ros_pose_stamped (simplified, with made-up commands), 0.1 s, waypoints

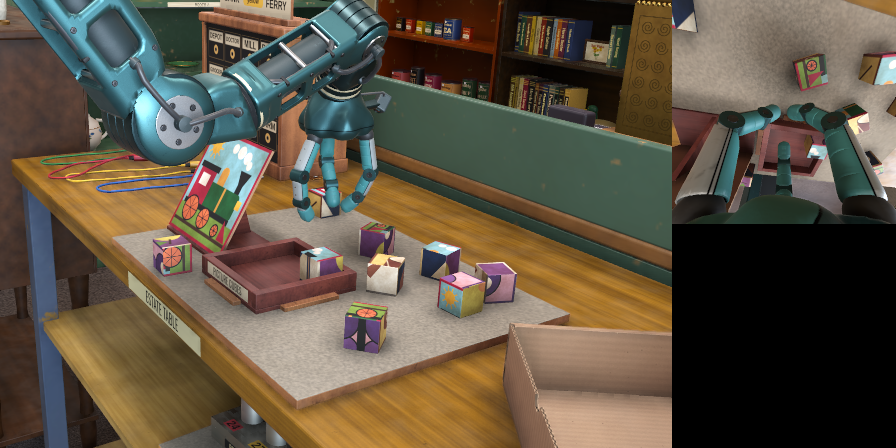R 485 275 88, 5 1 -100, 6 -100 -1, 38, tips 0 -14 152, 12 7 152, -46 27 153. Base. Camera 241 -718 406, 23 92 -33, 97 -22 4
pose: {position: {x: 0.4846, y: 0.2747, z: 0.0881}, orientation: {x: -0.999, y: -0.031, z: -0.025, w: 0.006}}
gripper: {position: 0.0375}
thumb: {thumb_x: 0.0000, thumb_y: -0.0141, thumb_z: 0.1525}
index: {index_x: 0.0118, index_y: 0.0068, index_z: 0.1524}
middle: {middle_x: -0.0463, middle_y: 0.0267, middle_z: 0.1528}
base: {forward: 0.0000, left: 0.0000, turn_left: 0.000}

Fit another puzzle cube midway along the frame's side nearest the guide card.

pose: {position: {x: 0.4897, y: 0.3032, z: 0.0893}, orientation: {x: -0.997, y: -0.066, z: -0.044, w: 0.014}}
gripper: {position: 0.0376}
thumb: {thumb_x: 0.0000, thumb_y: -0.0133, thumb_z: 0.1525}
index: {index_x: 0.0114, index_y: 0.0065, index_z: 0.1528}
middle: {middle_x: -0.0464, middle_y: 0.0268, middle_z: 0.1527}
base: {forward: 0.0005, left: 0.0000, turn_left: 0.000}
